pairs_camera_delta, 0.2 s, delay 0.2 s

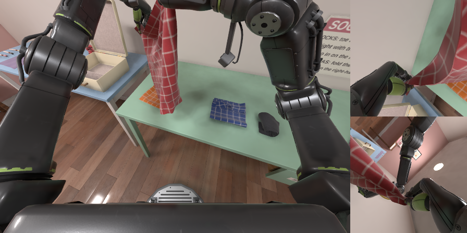R -18 -286 239, -30 -84 46, -95 24 -18, 0, tips 16 48 123, 21 55 127, 4 51 126, -13 47 122, -27 49 110. L -146 -380 512, -26 31 91, -75 54 -39, 0, tips 16 -43 125, 23 -54 127, 4 -49 125, -13 -47 122, -27 -49 110. Base. Head 0 52. Camera 720, 0 -61 -79

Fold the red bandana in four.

R: position x=-14 y=+22 z=+9 rotation rx=+5.9 ry=-5.5 rz=-3.3 thumb thumb_x=+4 thumb_y=+29 thumb_z=-17 index index_x=-3 index_y=-25 index_z=-11 middle middle_x=+2 middle_y=-10 middle_z=-6 ring ring_x=+0 ring_y=+1 ring_z=+0 little little_x=+0 little_y=+1 little_z=+0 | L: position x=-22 y=-31 z=-14 rotation rx=+9.2 ry=-1.7 rz=+10.8 thumb thumb_x=+4 thumb_y=-34 thumb_z=-18 index index_x=-4 index_y=+22 index_z=-10 middle middle_x=+1 middle_y=+8 middle_z=-4 ring ring_x=+0 ring_y=-1 ring_z=+0 little little_x=+0 little_y=+0 little_z=+0 | base forward=+0 left=+0 turn_left=+0.0
